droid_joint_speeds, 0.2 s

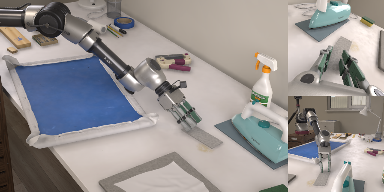R joints 46 77 53 -94 16 -73, 890 -813 34, 33 -72 -61, -91 -41 0, 31. Camera -109 -1913 998, 50 70 -51, 83 -56 4

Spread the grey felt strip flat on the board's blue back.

[0.00, 0.01, 0.00, -0.02, 0.00, 0.02, 0.81]
